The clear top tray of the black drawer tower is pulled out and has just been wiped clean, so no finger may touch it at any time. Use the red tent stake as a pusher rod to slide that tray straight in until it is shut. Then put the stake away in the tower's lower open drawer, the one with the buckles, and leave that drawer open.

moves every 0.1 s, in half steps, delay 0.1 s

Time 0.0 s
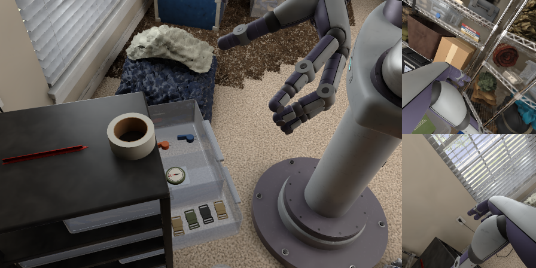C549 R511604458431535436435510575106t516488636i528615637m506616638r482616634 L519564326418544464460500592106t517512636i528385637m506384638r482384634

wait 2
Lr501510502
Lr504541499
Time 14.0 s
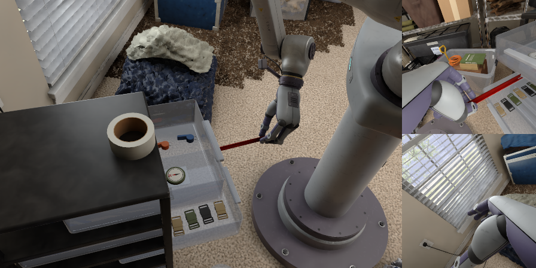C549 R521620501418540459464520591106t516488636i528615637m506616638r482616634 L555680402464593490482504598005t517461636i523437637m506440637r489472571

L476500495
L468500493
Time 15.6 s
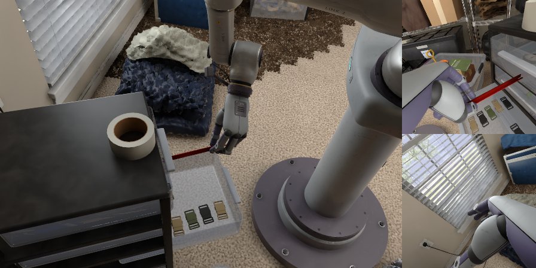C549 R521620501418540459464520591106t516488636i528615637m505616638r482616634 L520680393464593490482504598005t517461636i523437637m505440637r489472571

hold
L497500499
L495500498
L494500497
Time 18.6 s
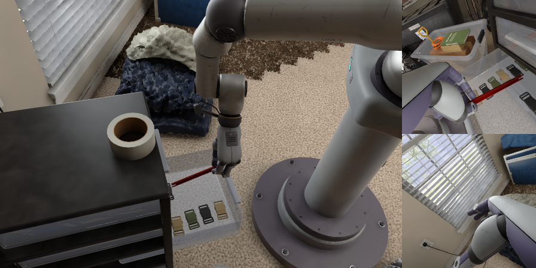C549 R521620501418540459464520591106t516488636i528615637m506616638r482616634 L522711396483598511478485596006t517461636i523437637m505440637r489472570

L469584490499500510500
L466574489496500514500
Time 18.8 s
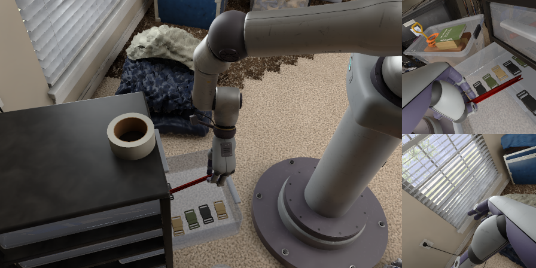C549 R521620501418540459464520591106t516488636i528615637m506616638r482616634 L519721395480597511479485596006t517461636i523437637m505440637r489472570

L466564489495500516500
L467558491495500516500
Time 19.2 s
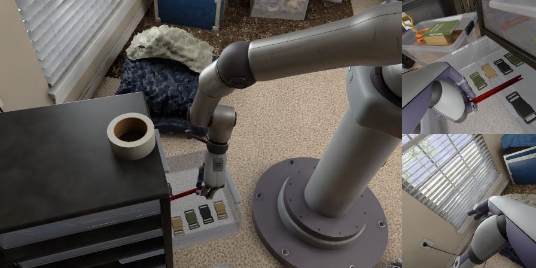C549 R521620501418540459464520591106t516488636i528615637m506616638r482616634 L511735393470595508480485597006t517461636i523437637m506440637r489472570

L481534495496500514500
L489518497
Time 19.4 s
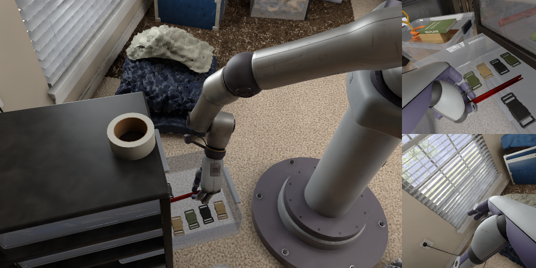C549 R521620501418540459464520591106t516488636i528615637m505616638r482616634 L508740392464593506481486597006t517461636i523437637m505440637r489472570

hold
hold
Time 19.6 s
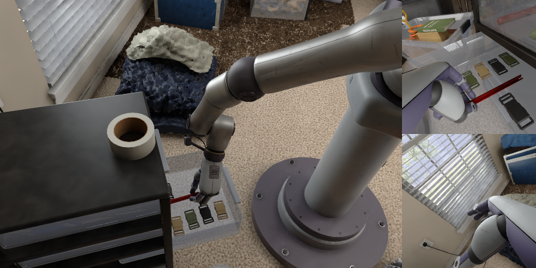C549 R521620501418540459464520591106t516488636i528615637m505616638r482616634 L507741392463593506481486597006t517461636i523437637m506440637r489472570

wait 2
L500504500
L500510500
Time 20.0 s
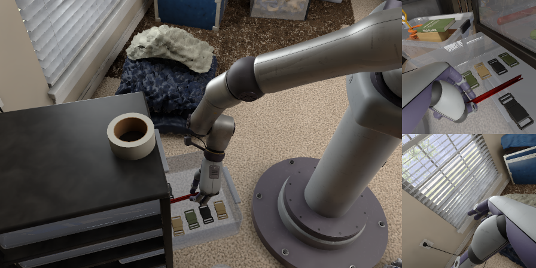C549 R521620501418540459464520591106t516488636i528615637m506616638r482616634 L507741392463593506481486597006t517461636i523437637m505440637r489472570

L500512500
L500510500t501467485
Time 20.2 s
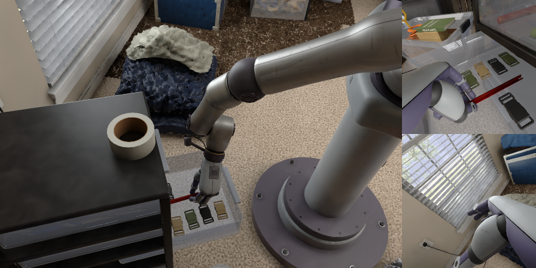C549 R521620501418540459464520591106t516488636i528615637m506616638r482616634 L507742392463593506481486597006t517461636i523437637m505440637r489472570

L500510500
L500510500
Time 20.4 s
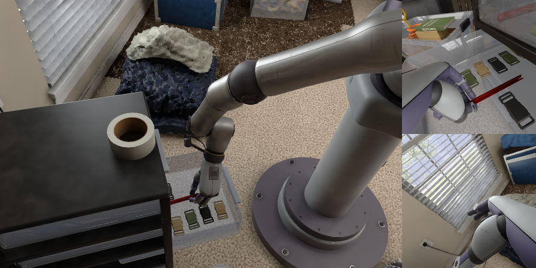C549 R521620501418540459464520591106t516488636i528615637m506616638r482616634 L507743392463593506481486597006t517461636i523438637m505440637r489472570

L500510500
L500500500
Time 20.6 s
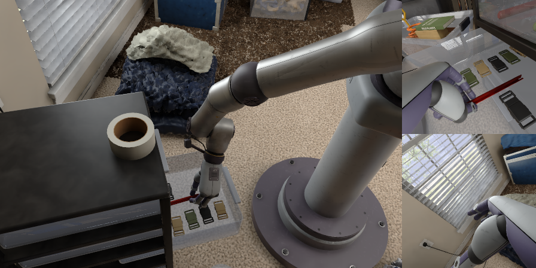C549 R521620501418540459464520591106t516488636i528615637m506616638r482616634 L507744392463593506481486597006t517461636i523438637m506440637r489472570

hold
hold
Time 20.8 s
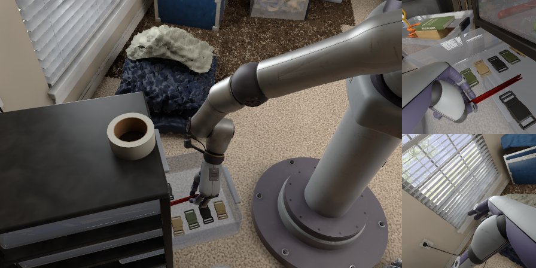C549 R521620501418540459464520591106t516488636i528615637m505616638r482616634 L507744392463593506481486597006t517461636i523438637m505440637r489472570

L500500500
hold
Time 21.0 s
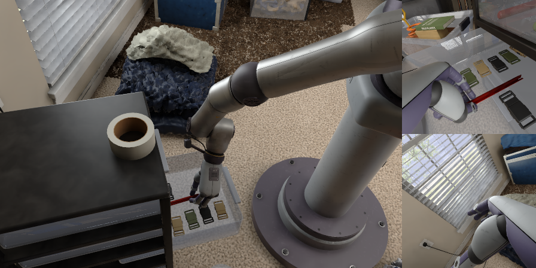C549 R521620501418540459464520591106t516488636i528615637m505616638r482616634 L507744392463593506481486597006t517461636i523438637m505440637r489472570

hold
Lt501475490i499513495m500513493
L500498500t500491498i500504499m500504498
L500496500t500501500i500499500m500499500
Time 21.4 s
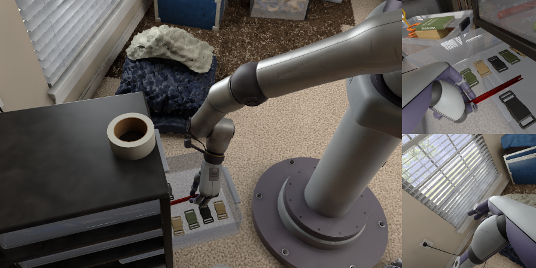C549 R521620501418540459464520591106t516488636i528615637m506616638r482616634 L507744392463593506481486597006t517461636i523438637m505440637r489472570

L498494501t500501500i500499500m500499500
L500482500t500501500i500498500m500499500
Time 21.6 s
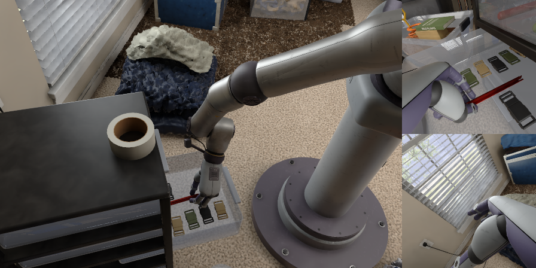C549 R521620501418540459464520591106t516488636i528615637m505616638r482616634 L507743392463593506481486597010t517463637i524436637m505438638r489472570

L503462501t500501500i500498500m500498500
L506436503t500505500i501494500m500493500r500500503
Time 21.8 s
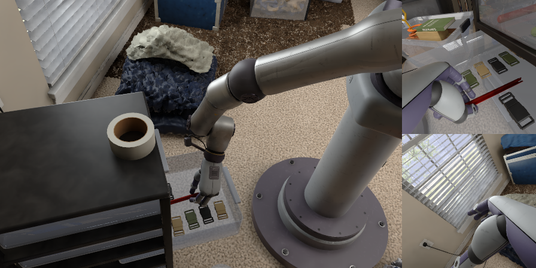C549 R521620501418540459464520591106t516488636i528615637m505616638r482616634 L508740392463593506481486597012t517464637i524435637m505437638r489472570

L509418504t500502500i500497500m500494500r500500507
L514406504t500506500i501492500m500491500r500499510
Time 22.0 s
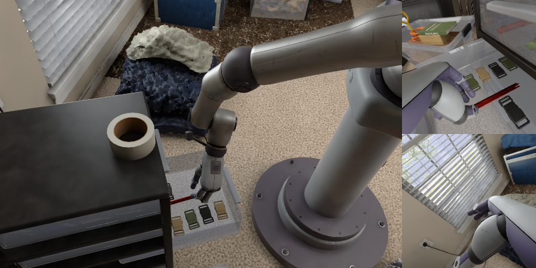C549 R521620501418540459464520591106t516488636i528615637m506616638r482616634 L509731392463593507481486597019t517467637i524431637m505432638r489472574

L520404507t500510500i501488500m500488500r500498510
L528402509t500515500i502484500m500485500r500498509
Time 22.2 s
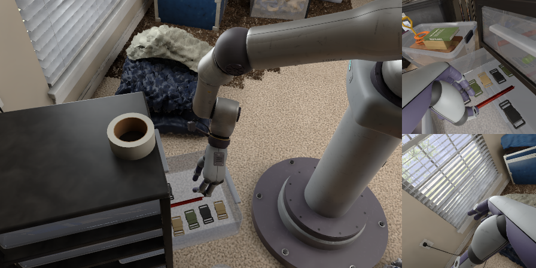C549 R521620501418540459464520591106t516488636i528615637m505616638r482616634 L511720393463593507482486597029t517471637i525425637m506426638r489471581

L537404509t500517500i502483500m500483500r500498506
L542402513t500516500i501485500m500485500r500499504
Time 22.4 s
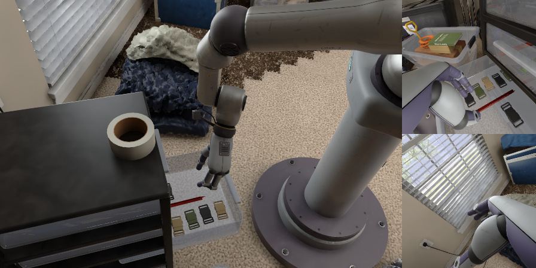C549 R521620501418540459464520591106t516488636i528615637m506616638r482616634 L515709394463593507482486597051t517482637i526414638m506415638r489470586

L542408513i501492500m500490500
L539416512
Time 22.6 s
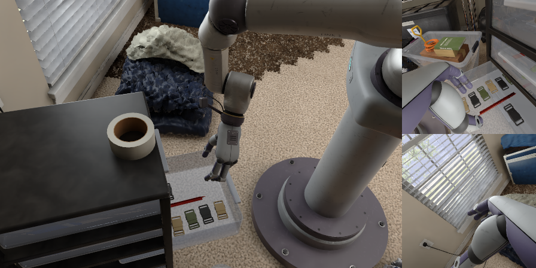C549 R521620501418540459464520591106t516488636i528615637m505616638r482616634 L519699395463593507482486597067t516490637i526406638m506407638r489469587

L535428510r500500501
L527446508
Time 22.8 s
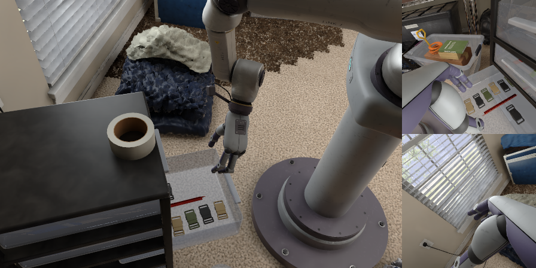C549 R521620501418540459464520591106t516488636i528615637m506616638r482616634 L523691396463593506481486597070t517492637i526406638m506405638r489470588

L519462505
L509480504
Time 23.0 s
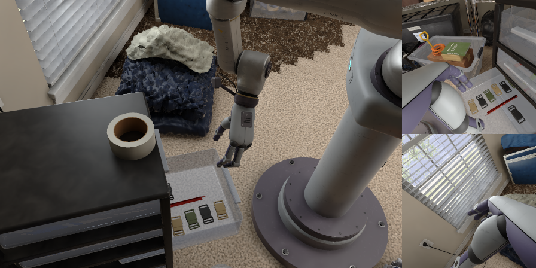C549 R521620501418540459464520591106t516488636i528615637m505616638r482616634 L525688397463593506481486597070t517492637i526406638m506405638r489470588

L504494503
hold
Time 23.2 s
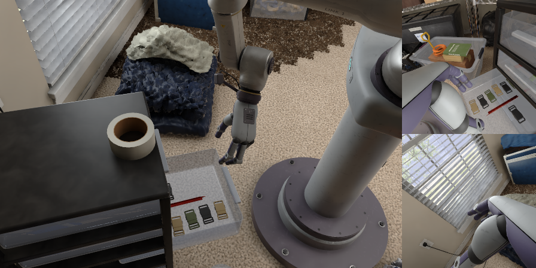C549 R521620501418540459464520591106t516488636i528615637m506616638r482616634 L526686397463593506481486597070t517492637i526406638m505405638r489470588

hold
hold
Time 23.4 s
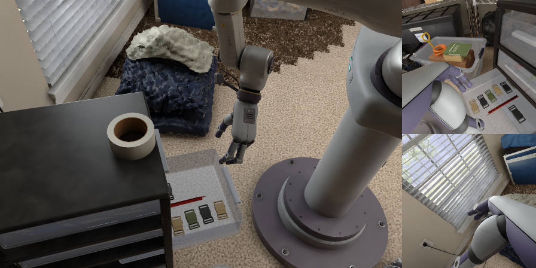C549 R521620501418540459464520591106t516488636i528615637m505616638r482616634 L526686397463593506481486597070t517492637i526406638m505405638r489470588

hold
hold
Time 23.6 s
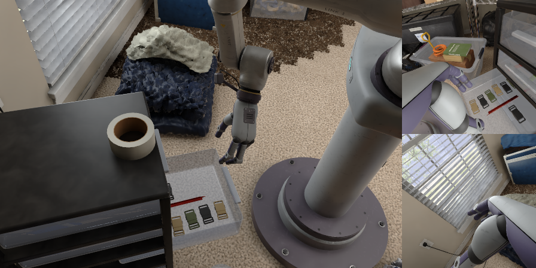C549 R521620501418540459464520591106t516488636i528615637m505616638r482616634 L526686397463593506481486597070t517492637i526406638m506405638r489470588

hold
hold
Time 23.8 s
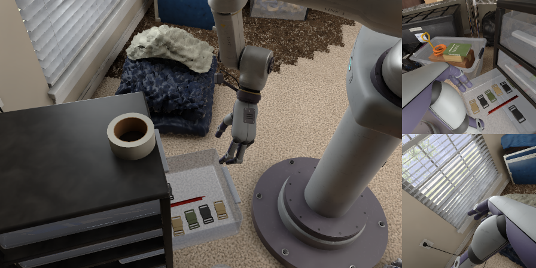C549 R521620501418540459464520591106t516488636i528615637m505616638r482616634 L526686397463593506481486597070t517492637i526406638m505405638r489470588

hold
hold
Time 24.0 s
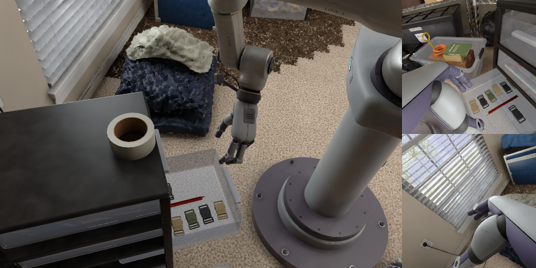C549 R521620501418540459464520591106t516488636i528615637m506616638r482616634 L526686397463593506481486597070t517492637i526406638m505405638r489470588

done
